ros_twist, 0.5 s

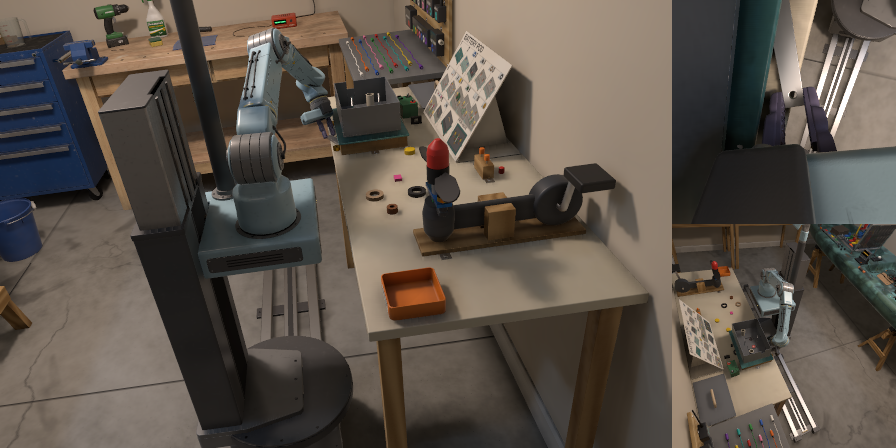R 259 524 838, 23 -54 -81, -92 -40 0, 18. Base. Camera 214 -1201 1539, 1 85 -52, 99 -8 -11

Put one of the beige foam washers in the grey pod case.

twist: {linear: {x: -0.001, y: -0.014, z: -0.001}, angular: {x: -0.01, y: 0.00, z: -0.06}}
gripper: {position: 0.000}
cmd_vel: {linear: {x: 0.000, y: 0.000}, angular: {z: 0.000}}
